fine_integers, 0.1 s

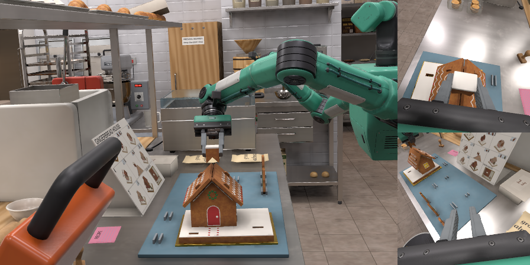R 529 -352 328, 46 67 -58, 82 -57 1, 22. L 624 340 241, -2 74 -67, 100 2 0, 37. Base. Camera 493 1798 582, 11 -98 -19, -99 -11 -5
52940,-35193,32774,-21840,-11519,-11305,2164,62433,33970,24131,-17049,-17403,-7561,3726,0,0,0

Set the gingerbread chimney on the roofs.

52982,-35176,32773,-21840,-11518,-11298,2223,62698,34280,22756,-16865,-17526,-7507,46,-1,0,-1
